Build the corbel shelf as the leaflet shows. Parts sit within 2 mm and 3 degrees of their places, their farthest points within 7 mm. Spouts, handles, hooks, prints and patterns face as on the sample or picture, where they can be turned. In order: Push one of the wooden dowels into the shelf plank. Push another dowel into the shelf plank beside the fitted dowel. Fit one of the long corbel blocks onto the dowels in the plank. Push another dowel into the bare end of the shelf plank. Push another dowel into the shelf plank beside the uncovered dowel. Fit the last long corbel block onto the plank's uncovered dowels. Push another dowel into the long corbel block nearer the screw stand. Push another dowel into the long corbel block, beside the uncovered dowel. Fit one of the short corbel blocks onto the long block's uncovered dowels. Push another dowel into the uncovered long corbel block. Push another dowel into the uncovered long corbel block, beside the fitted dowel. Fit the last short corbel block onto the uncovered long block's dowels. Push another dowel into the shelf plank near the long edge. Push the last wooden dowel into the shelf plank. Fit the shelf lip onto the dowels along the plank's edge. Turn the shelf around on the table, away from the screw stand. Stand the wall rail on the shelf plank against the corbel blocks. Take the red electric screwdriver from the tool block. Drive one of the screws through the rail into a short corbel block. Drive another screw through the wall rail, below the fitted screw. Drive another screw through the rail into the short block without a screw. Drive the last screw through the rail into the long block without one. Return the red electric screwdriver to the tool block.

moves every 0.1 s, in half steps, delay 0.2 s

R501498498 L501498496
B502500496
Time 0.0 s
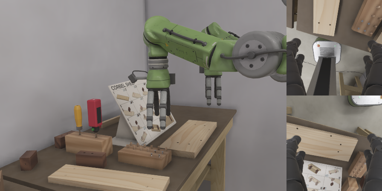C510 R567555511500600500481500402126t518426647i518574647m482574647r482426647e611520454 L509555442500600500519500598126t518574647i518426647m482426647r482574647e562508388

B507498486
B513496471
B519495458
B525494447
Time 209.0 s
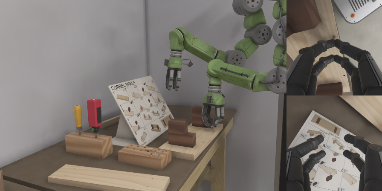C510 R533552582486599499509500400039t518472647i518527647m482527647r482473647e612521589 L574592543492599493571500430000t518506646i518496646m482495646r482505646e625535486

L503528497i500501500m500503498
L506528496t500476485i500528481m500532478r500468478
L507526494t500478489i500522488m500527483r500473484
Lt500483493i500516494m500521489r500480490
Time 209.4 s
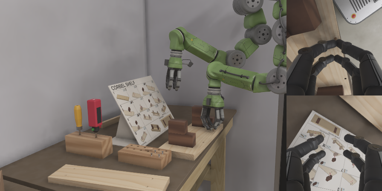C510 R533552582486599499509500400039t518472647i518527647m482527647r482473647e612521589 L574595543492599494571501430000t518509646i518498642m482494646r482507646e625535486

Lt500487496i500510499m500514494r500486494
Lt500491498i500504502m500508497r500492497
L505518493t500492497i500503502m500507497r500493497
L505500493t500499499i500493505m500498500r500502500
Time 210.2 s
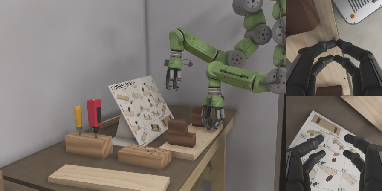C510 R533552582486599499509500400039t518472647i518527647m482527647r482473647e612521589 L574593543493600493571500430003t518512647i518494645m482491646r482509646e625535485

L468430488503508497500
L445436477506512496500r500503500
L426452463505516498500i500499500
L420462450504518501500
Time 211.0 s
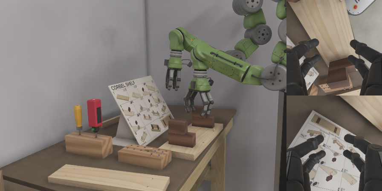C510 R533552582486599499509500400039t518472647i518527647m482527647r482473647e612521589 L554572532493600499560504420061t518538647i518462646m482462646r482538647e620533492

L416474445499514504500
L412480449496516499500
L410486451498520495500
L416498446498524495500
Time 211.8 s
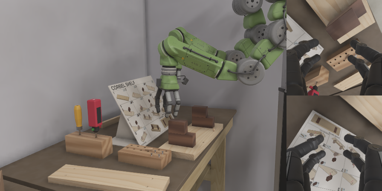C510 R533552582486599499509500400039t518472647i518527647m482527647r482473647e613521589 L520566509493600501537503407061t518538647i518462646m482462646r482538647e595527495

L434536436497528501500
L440532445497526501500
L449526455497522501500
L465518469499516502500
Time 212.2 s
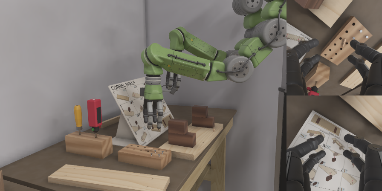C510 R533552582486599499509500400039t518472647i518527647m482527647r482473647e613521589 L503574492495600500513501401061t518538647i518462646m482462646r482538647e582524492

L480510484499510502500
L493504495
L500500500
hold
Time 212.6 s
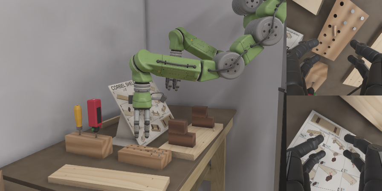C510 R533552582486599499509500400039t518472647i518527647m482527647r482473647e613521589 L494578485496600500500500400061t518538647i518462646m482462646r482538647e574520489

hold
hold
hold
Lt500502501i500498501m500498501r500502501
Lt500510502i500490502m500489502r500510502
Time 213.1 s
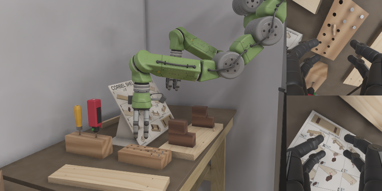C510 R533552582486599499509500400039t518472647i518527647m482527647r482473647e613521589 L494579485495600500500500400061t518538647i518462646m482462646r482538647e574520489

Lt500523502i500477502m500477502r500523502
Lt500527501i500470500m500469500r500531500
Lt500525498i500473498m500473498r500527498
Lt500515497
hold
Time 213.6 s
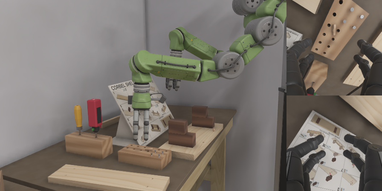C510 R533552582486599499509500400039t518472647i518527647m482527647r482473647e613521589 L494579485495600500500500400101t518559649i518442649m482442649r482558649e574520489

hold
Lt500501500
hold
Lt500490500i500506500m500506500r500494500
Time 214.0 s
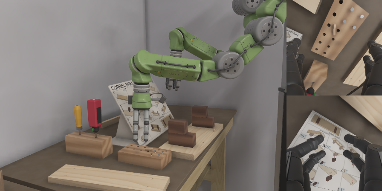C510 R533552582486599499509500400039t518472647i518527647m482527647r482473647e613521589 L494579485495600500500500400126t518573646i518426647m482426647r482574647e574520489

L502500501t500487500i500511500m500511500r500489500
L502502501i500511500m500511500r500489500
L502504501t500492499i500510499m500510499r500490499
L502504501t500494500i500510499m500510499r500490499
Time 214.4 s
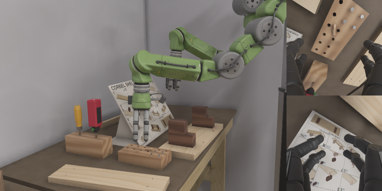C510 R533552582486599499509500400039t518472647i518527647m482527647r482473647e613521589 L494579485495600500500500400114t518563647i518434647m482434647r482566647e574520489

L502506501t500495500i500511499m500511499r500489499
L502506501t500495500i500512500m500512500r500488500
L502506501t500494500i500513498m500513498r500487498
L503508499t500493500i500513493m500513493r500487493
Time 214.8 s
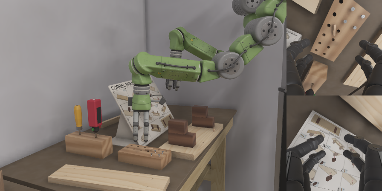C510 R533552582486599499509500400039t518472647i518527647m482527647r482473647e613521589 L494580485495600500500500400096t518557647i518445646m482445646r482555646e574520489

L503508499t500492500i500513488m500513488r500487488
L502508501t500492499i500513486m500513486r500487486
L502506501t500491495i500511490m500511490r500489490
L502506501t500491492i500511495m500511495r500489495
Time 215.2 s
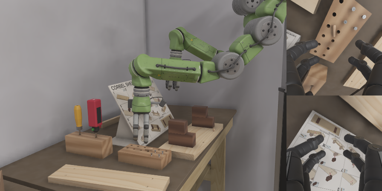C510 R533552582486599499509500400039t518472647i518527647m482527647r482473647e613521589 L494582485495600500500500400068t518548646i518464638m482464638r482536638e574521489

L502506501t500490489i500510499m500510499r500490499
L504508501t500488489i500511500m500511500r500489500
L502508501t500490492i500505500m500505500r500495500
L502506501t500492496i500505500m500505500r500495500
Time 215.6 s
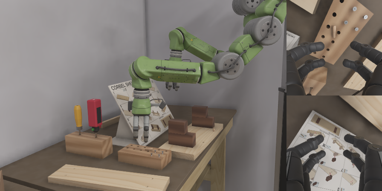C510 R533552582486599499509500400039t518472647i518527647m482527647r482473647e613521589 L494584485495600500500500400043t518535637i518476631m482476631r482524631e574521489

L503506499t500493498
L503508499t500494500
L502506501t500495500
L502506501t500495500
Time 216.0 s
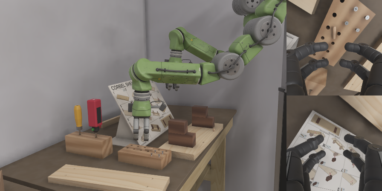C510 R533552582486599499509500400039t518472647i518527647m482527647r482473647e613521589 L494586485495600500500500400028t518525631i518482631m482482631r482518631e574521489

L502506501t500498498i500503498m500503498r500497498
L502506501t500494496i500510495m500510495r500490495
L502506501t500499499i500502499m500502499r500498499
L502508501t500499501i500497501m500497501r500503501
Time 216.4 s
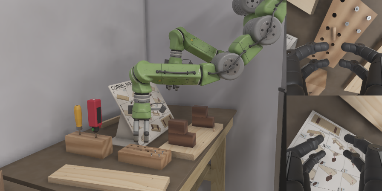C510 R533552582486599499509500400039t518472647i518527647m482527647r482473647e613521589 L494588485495600500500500400020t518519630i518484630m482484630r482516630e574521489

L502506501i500494503m500494503
L504504500
L503502499r500502501
hold
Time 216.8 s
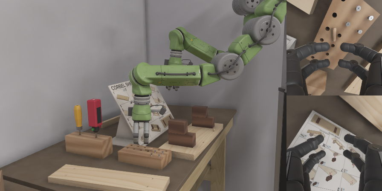C510 R533552582486599499509500400039t518472647i518527647m482527647r482473647e613521589 L494590485495600500500500400018t518518630i518484630m482484630r482516630e574521489

L502498501
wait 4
L502500501
L502504501
L502508501
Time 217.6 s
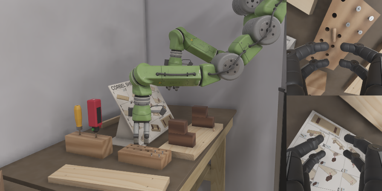C510 R533552582486599499509500400039t518472647i518527647m482527647r482473647e613521589 L494590485495600500500500400019t518518630i518483631m482483631r482517631e574521489

L502510501
L502514501
L502516501
L502514501
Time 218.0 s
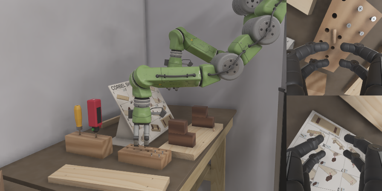C510 R533552582486599499509500400039t518472647i518527647m482527647r482473647e613521589 L494592485495600500500500400019t518518630i518483631m482483631r482517631e574521489

L500512500
L502508501
L502504501
hold
